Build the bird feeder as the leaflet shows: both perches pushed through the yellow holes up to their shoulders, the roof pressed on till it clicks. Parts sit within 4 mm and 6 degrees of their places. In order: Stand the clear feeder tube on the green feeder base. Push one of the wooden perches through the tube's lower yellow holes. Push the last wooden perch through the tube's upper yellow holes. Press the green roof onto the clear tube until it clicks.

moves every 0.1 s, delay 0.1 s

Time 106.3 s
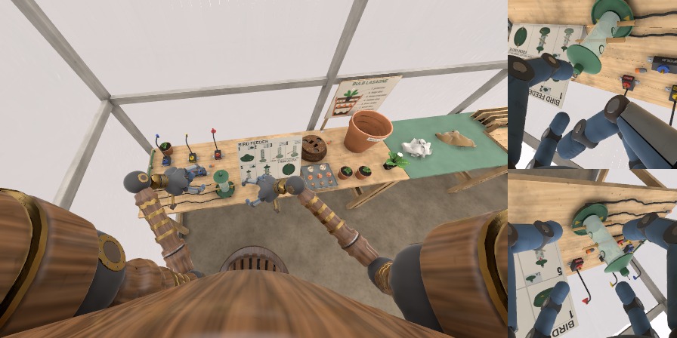C559 R503711343438574526432433529101t500440679i560500679m500561679r440500679e612665245 L433692350546578542443563446006t500466622i544500679m500440679r455500679e450676238

hold
hold
hold
hold
hold
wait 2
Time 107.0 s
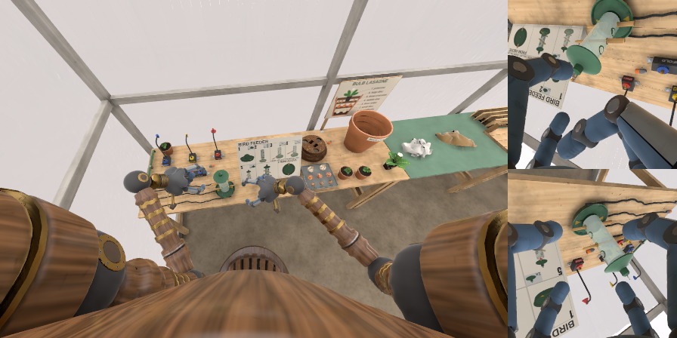C559 R503711343438574526432433529101t500440679i560500679m500561679r440500679e612665244 L433692350546578542443562446006t500466622i544500679m500440679r455500679e450676238

hold
hold
hold
hold
hold
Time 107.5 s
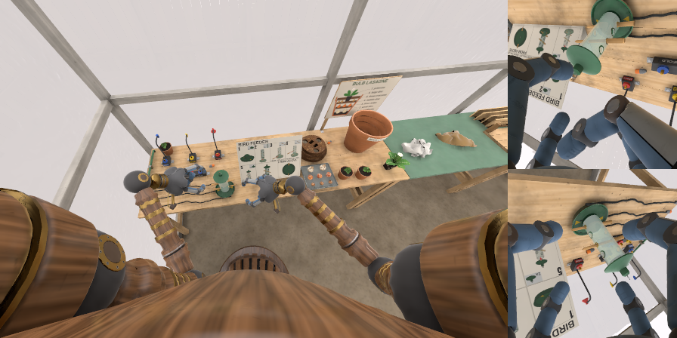C559 R503711343438574526432433529101t500440679i560500679m500561679r440500679e612665244 L433692350546578542443562446006t500466622i544500679m500440679r455500679e450676238

done
